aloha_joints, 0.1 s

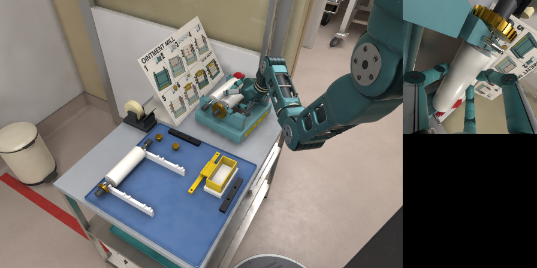R joints 14 21 82 8 -89 -39, 629 -43 131, 76 34 -56, 48 28 83, 46, tips 0 -52 153, 18 10 148, -17 10 148. Torso joints 780. Base. Camera -151 412 825, 64 -27 -72, -39 -92 0
[0.243, 0.374, 1.436, 0.140, -1.559, -0.688, 0.31, 0.000, -0.052, 0.153, 0.018, 0.010, 0.148, -0.017, 0.010, 0.148, 0.780, 0.000, 0.000, 0.000]

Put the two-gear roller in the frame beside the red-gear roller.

[0.243, 0.371, 1.441, 0.136, -1.567, -0.687, 0.33, 0.000, -0.053, 0.153, 0.020, 0.011, 0.148, -0.019, 0.011, 0.148, 0.780, 0.000, 0.000, -0.001]
